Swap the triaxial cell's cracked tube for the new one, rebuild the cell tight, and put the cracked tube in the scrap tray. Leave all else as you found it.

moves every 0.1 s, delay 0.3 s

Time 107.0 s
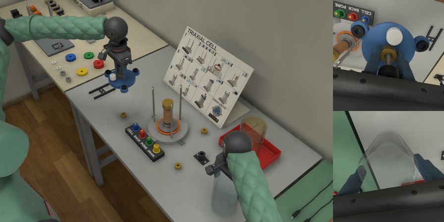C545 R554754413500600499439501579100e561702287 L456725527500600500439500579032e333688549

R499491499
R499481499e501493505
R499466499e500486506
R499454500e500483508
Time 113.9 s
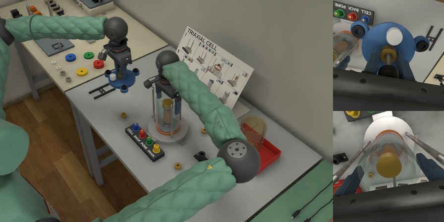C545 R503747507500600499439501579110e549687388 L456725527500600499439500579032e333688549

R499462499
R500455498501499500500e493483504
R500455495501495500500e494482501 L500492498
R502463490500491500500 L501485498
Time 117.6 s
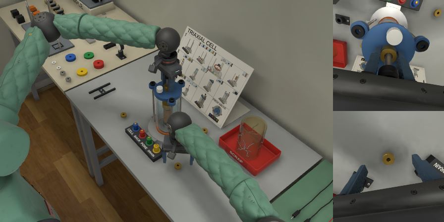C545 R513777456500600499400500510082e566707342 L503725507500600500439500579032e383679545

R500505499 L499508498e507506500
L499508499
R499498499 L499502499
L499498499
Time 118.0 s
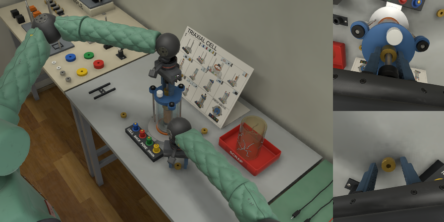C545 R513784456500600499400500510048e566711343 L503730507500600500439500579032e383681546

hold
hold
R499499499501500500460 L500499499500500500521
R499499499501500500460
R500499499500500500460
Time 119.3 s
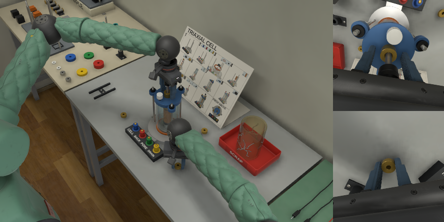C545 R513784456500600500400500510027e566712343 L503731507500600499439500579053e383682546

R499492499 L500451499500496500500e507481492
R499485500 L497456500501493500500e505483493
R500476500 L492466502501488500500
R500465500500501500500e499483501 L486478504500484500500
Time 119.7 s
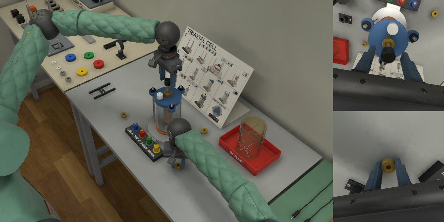C545 R513783455500600500400500510027e566712343 L503716507500600499437500578053e383675544

R499456499500502500500e498478501 L479490507500482500500
R499448501500502499500 L473500509500482500500
R499445503500502500500 L467510512500482500500
R499446507500502500500 L464516513500482500500
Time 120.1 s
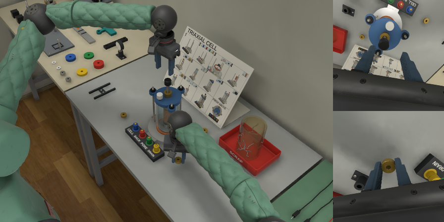C545 R513772456500600500401500511027e566706342 L499703508500600500424500565053e380668542

R500447512500502500500e495476514 L462518514500482500500e466512507
R500449519500503500500e493476520 L462519513500482500500e465512506
R501452524500503500500e492479526 L462519513500482500500e466514505
R501456530500502500500e490482532 L463520512500482500500e468515504
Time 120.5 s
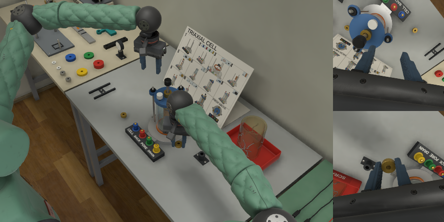C545 R513752457500600500401500513027e565696342 L487707513500600500410500544053e366671545

R502460535500502500500e488483536 L466520511500482500500
R502464538500502500500 L470522510500482500500
R502465540501502499500 L473525509500482501500
R502468540501502499500 L477526507500483501500
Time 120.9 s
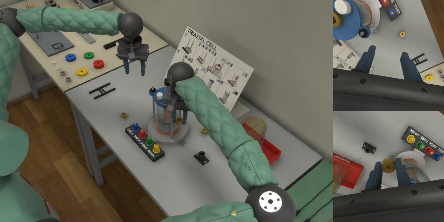C545 R514730470500600500402500517027e561685351 L469718520500600500401500516053e348676548

R502468540500502500500 L480528506500483500500
R502468541500502500500 L483531504500482500500e487514501
R502469543501503499500 L486534504500482500500e490513501
R502476542501503499500 L490536502500482500500
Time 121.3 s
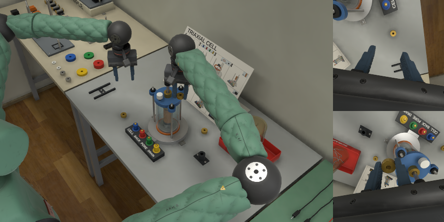C545 R515716488500600499402500520027e555677367 L458729525500600500401500489053e336682549

R502487540501503500500 L494538501500482500500
R502503534501503500500e482504535 L498540499500483500500
R502521525501503499500 L499542498500483500500
R501534515501502499500 L500542498500482500500
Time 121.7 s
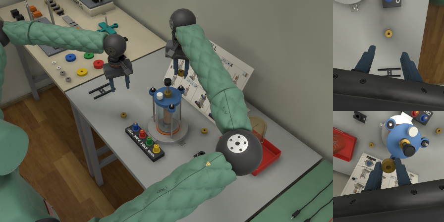C545 R516705507500600499403500524027e546672384 L453745527500600500407500462053e329688549

R501542506500502500500 L500541498500482500500e508513503
R500538501500502500500 L500534498501485500500
R500526499 L500523499501490500500
R499514498 L499514498500494499500
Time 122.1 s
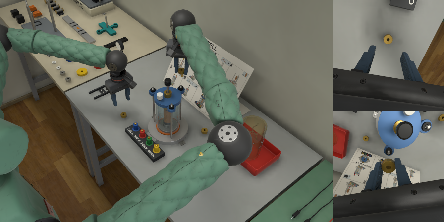C545 R517715517500600499404500528027e542675393 L452764527500600499421499439053e329695550

R499505498
hold
L500498499
hold
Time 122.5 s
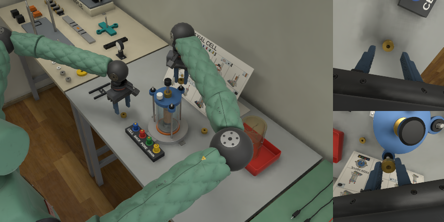C545 R517726518500600499404501529027e544681394 L452774527500600500430500429053e330698551

hold
hold
R500498497 L501498498
hold
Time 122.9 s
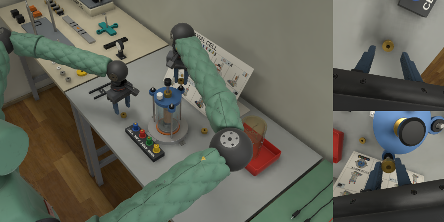C545 R517726517500600499404501529027e544682394 L452774527500600500430500429053e329698551

hold
hold
R500500498501493500500 L500504499500500500495
R500502498501487500500e499506506 L500510499
R500504498500488500500 L500515499
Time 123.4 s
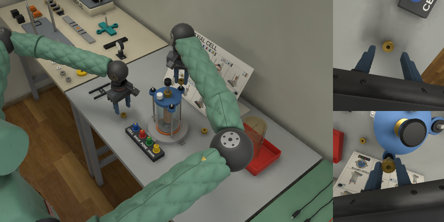C545 R517726517500600499404501529027e544682394 L453774527500600500430500429053e330698551

R499506498500491500500 L500517499
R499508498500495500500 L500516498
R500506499500498500500 L500512498
R500502499 L500505499
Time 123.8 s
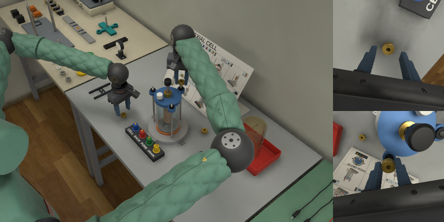C545 R517727517500600500401500516027e545682393 L453778527500600499430500429048e331699551

hold
hold
R500500498500514500500 L500499499500500501460
R500500498500529500500 L500499499500500501460
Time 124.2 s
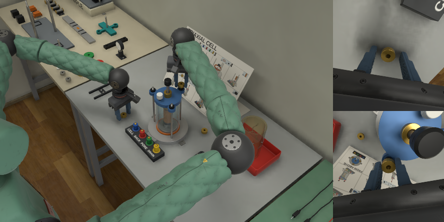C545 R517730517500600500401500511027e545684393 L453784527500600499430500429048e331702551

R500500498500541500500 L500499498500500500460
R500500499500549500500e495495505 L499498498500500500460
R500500499500554500500 L499498499501500500490
R500500499500554500500 L500497499501500500490
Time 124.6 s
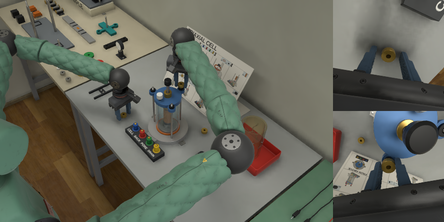C545 R517730517500600500405500531027e545683393 L453784527500600499430499429041e332702552

R500500498500554500500 L500494499500500500490
R500500498500555499500e494493505 L500489499
R501500498500555499500 L500479499e501494500
R500500498500553500500 L500469498e501489499
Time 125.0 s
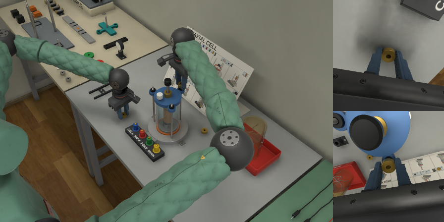C545 R516730517500600500452500588027e544680393 L453784527500600500430500429026e332702552

R501500498500554500500 L501457497e502485498
R501500498500554499500 L502449496e502484498
R500500498500554499500 L503444495e504482498
R500500498500554500500 L503445493
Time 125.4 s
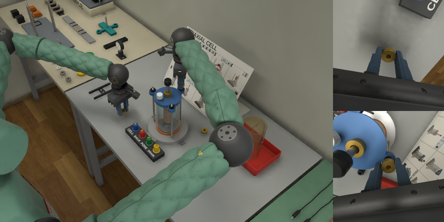C545 R516730517500600500529500596027e543674392 L453776527500600500430500429026e331699551

R500500498500553500500 L504446491
R500500497500553499500e491490507 L505445489
R500500497500553499500 L506446487
R500500497500554500500 L507446486e513477497
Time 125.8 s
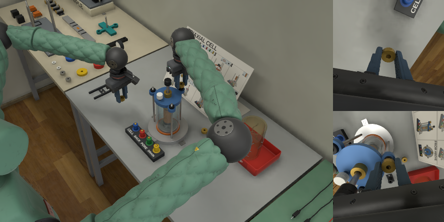C545 R517730517500600500584500554027e541669392 L453757526500600500430500429026e330691550

R500500497499554500500 L507448486
R500500497499553500500e488488509 L506452486
R500500498500554500500 L504464489
R500500498499553500500 L503477493
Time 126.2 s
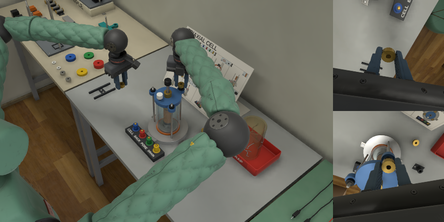C545 R517731517500600500595500468027e538663392 L456731521500600500430500429026e333682548

R499500498499554500500 L502487496
R499500498500553499500
R499500498500553499500e484486510 L500499499
R500500498500553500500
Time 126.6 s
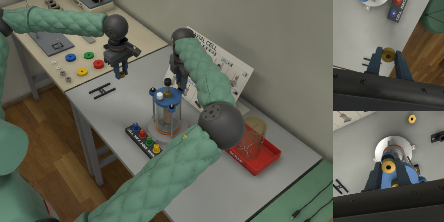C545 R517731517500600500543500410027e534655392 L458716516500600500430500429026e337675547

R500500498500554500500
R500500498499550500500
R500500499500531500500
R500500499500511500500
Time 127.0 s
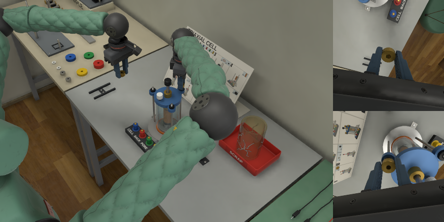C545 R517731517500600500465500406027e528647393 L458715516500600500430500429026e337675547

hold
hold
R500500499500498500510
R500500499500495500500
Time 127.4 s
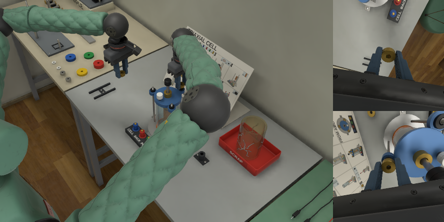C545 R517731517500600500426500433027e524643394 L458715516500600500430500429026e337675547

R500500499500489500500
R500500499500480500500
R499498498500464500500
R499497498500451500500e512523506
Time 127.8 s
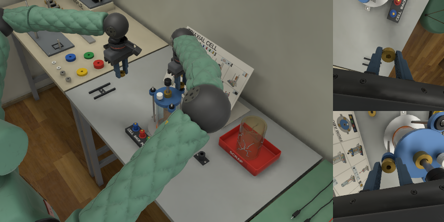C545 R517731517500600500428500431030e524643394 L458715516500600500430500429026e337675547

R500498498500446500500
R500499498500446500500
R500499498500445500500
R500499498500445500500e511525507
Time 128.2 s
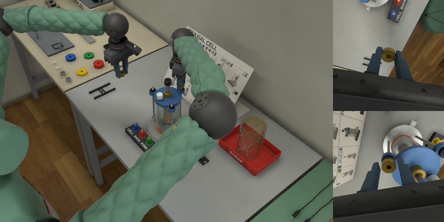C545 R517731517500600500479500402037e528648393 L458715516500600500430500429026e337675547

R499499499500444501500
R499498499500445501500
R500499498500446500500e506522508
R500498498501444500500
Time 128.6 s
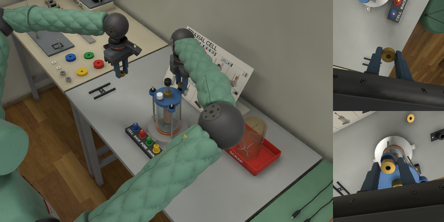C545 R517731517500600500558499418037e534656392 L458715516500600500430500429026e337675547

R500498498500445500500
R500498498500444500500
R499499499500444500500e504521508
R500499499500445501500
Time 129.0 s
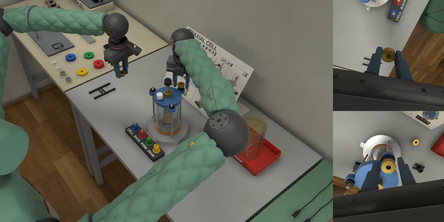C545 R517731517500600500599500486037e538663392 L458715516500600500430500429026e337675547

R500499498500446500500
R500498498500446500500e502517508
R499498498500445500500
R500498499500445500500
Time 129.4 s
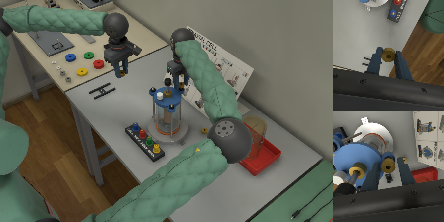C545 R517731517500600500577500564037e541671392 L458715516500600500430500429026e337675547

R500499499500445501500
R500499498500444500500e500516509
R500499498500446500500
R500498498500450500500
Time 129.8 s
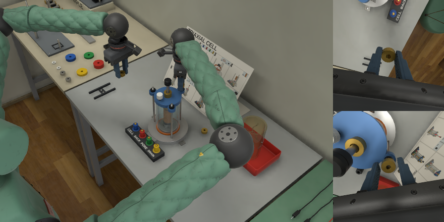C545 R517731517500600500505500600037e543676393 L458715516500600500430500429026e337675547

R500498499500468500500
R499499499500488500500
R499499499
hold
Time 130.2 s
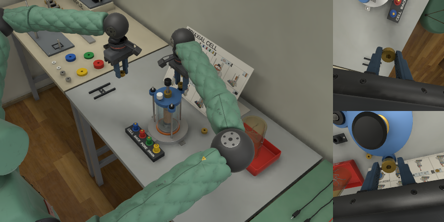C545 R517731517500600500435500576037e544681393 L458715516500600500430500429026e337675547

R500498498500501500463
R500498498500502500500
R500498498500504500500
R500499498500511500500
R500499498501520500500e497500505
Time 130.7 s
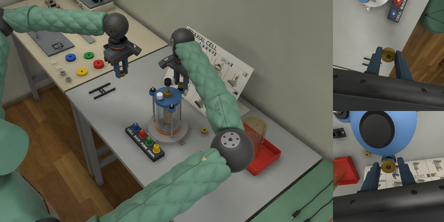C545 R517731517500600500432500573037e544682393 L458715516500600500430500429026e337675547

R500499498500535500500
R500499498500548500500
R500499498500554500500e494492505
R500499498500555500500
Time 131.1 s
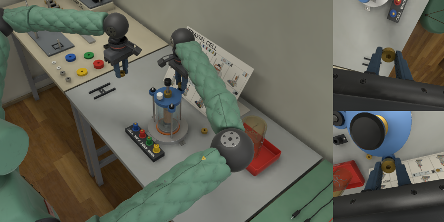C545 R517731517500600500445500584027e544681393 L458715516500600500430500429026e337675547

R500499498500556499500
R500499498500556499500
R500499498500556500500e493491506
R500499498500555500500
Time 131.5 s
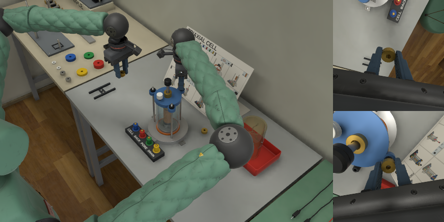C545 R517731517500600500517500599027e543676393 L458715516500600500430500429026e337675547

R500499498500555499500
R500499499500556499500
R500499499500555500500e491490507
R500499499500555499500
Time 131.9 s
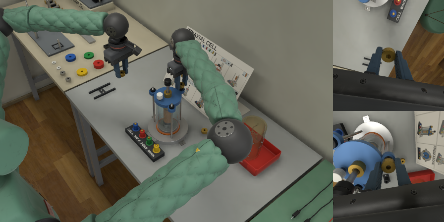C545 R517731517500600500584500554027e541670392 L458715516500600500430500429026e337675547

R500499498500555499500
R500499498500555499500
R500499498500556499500
R500499498500554499500e487487509
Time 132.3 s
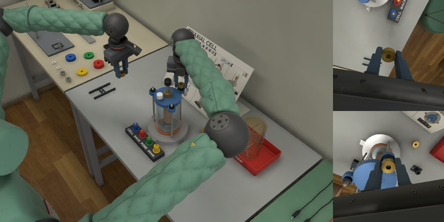C545 R517731517500600500596500473027e538664392 L458715516500600500430500429026e337675547

R500499498500554499500
R500499498500555500500
R500499498500556500500
R500499498500556500500e483486511
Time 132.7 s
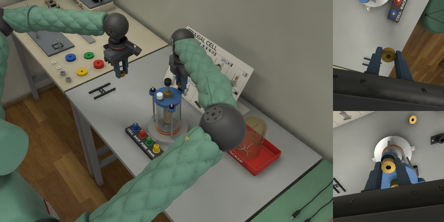C545 R517731517500600500546500411027e534657392 L458715516500600500430500429026e337675547

R500499498499555500500
R500499498499551500500
R500499498499531499500
R500499498500512499500
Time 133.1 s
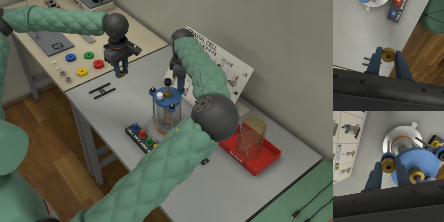C545 R517731517500600500466500406027e529648393 L458715516500600500430500429026e337675547

R500499498500502500500
hold
R500499498500499500510
R500499498500498500500
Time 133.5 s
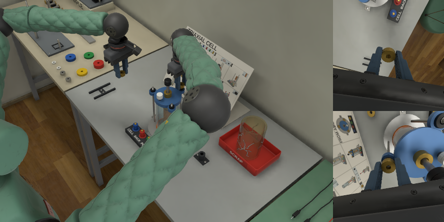C545 R517731517500600500426500433027e524643394 L458715516500600500430500429026e337675547

R500499498500496500500
R500498499500489500500
R500498499500480500500
R500498498500465500500
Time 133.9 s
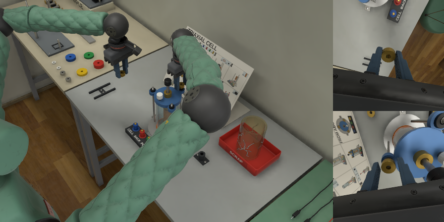C545 R517731517500600500426500433037e524643394 L458715516500600500430500429026e337675547

R500498498500452500500
R500499499500447500500
R500499499500444500500e512526507
R500498498500445501500
